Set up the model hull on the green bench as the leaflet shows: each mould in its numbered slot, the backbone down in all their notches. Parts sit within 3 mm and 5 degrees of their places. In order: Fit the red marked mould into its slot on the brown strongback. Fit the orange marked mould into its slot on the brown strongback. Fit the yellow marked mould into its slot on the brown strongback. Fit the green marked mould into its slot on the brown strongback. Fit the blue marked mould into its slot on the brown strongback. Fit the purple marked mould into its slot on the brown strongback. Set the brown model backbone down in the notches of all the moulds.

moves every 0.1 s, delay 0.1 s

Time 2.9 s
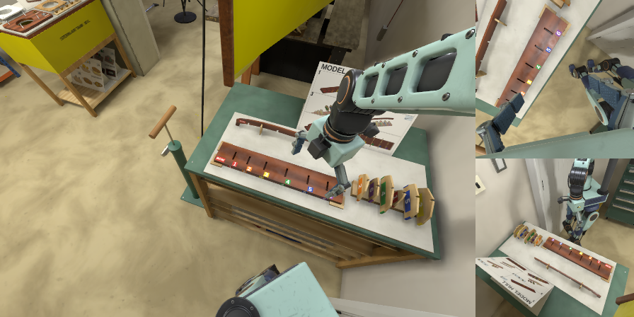C558 R552628317500600500546500411138e539503249 E563559

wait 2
Re505500499
hold
Re507499499
hold
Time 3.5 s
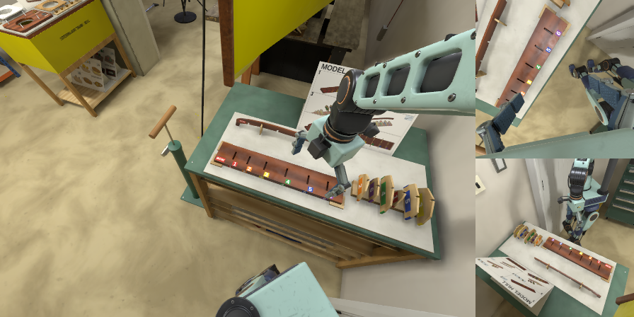C558 R552628317500600500545500411138e540503249 E563559

hold
hold
B500500501
B500501507
B501502518
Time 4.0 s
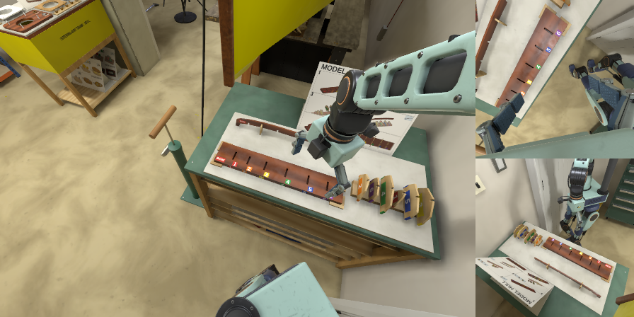C558 R552628317500600500546500411138e541503249 E563559

B501503531
B501505543
B501506552
B502507560
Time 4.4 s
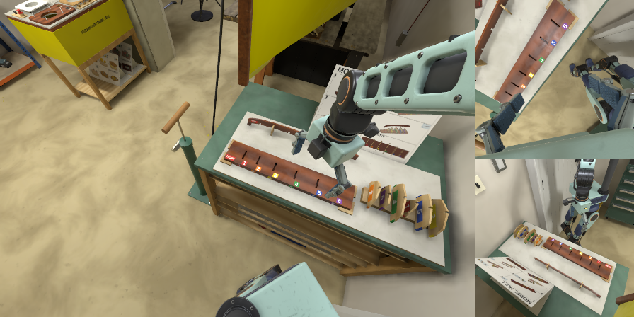C558 R552628317500600500546500411138e541503250 E563559

B502508567
B502508573
B502508577
B502509577
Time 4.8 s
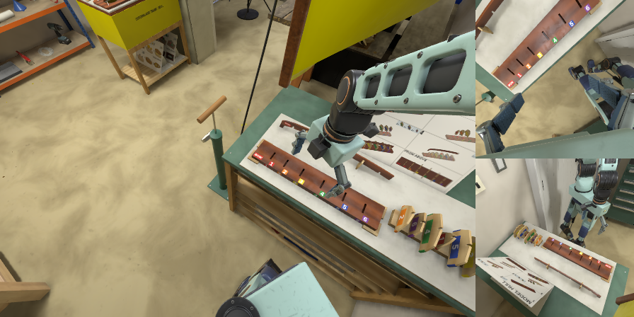C558 R552628316500600500546500411138e540503250 E563559

B502509575
B501508573
B501507568
B502507562
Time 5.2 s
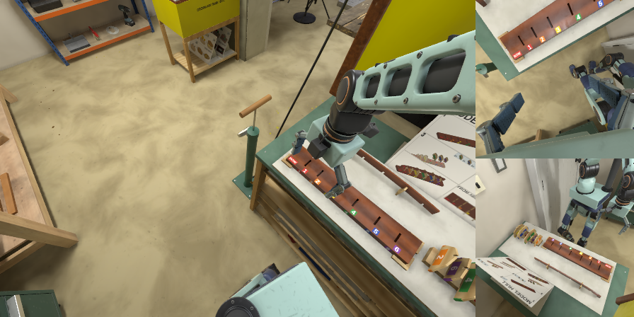C558 R552628316500600499546499411138e540503249 E563559

B502506552
B501505542
B501503531
B501502519
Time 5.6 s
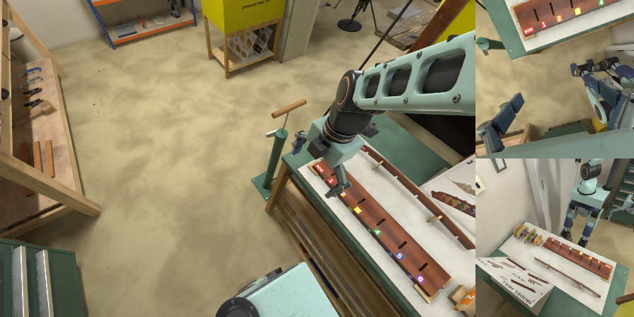C558 R552628317500600500546499411138e541503249 E563559

hold
hold
hold
hold
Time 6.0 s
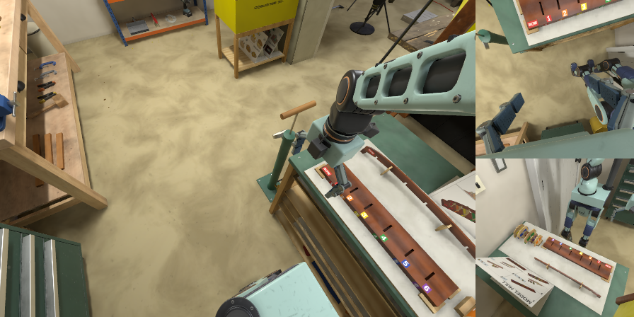C558 R552628317500600500546500411138e542503249 E563559

hold
E500498
E500487
E500466
E500439
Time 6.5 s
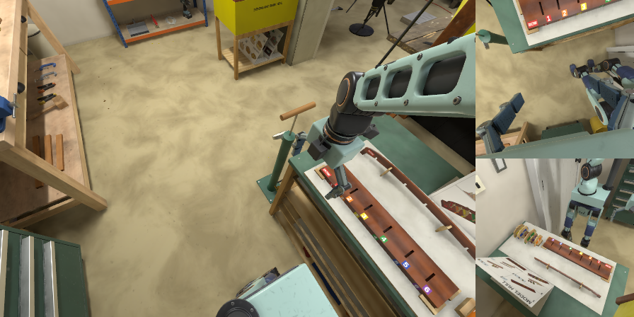C557 R552628316500600500546500411138e542503249 E563557

E500411
E500385
E479384
E425421
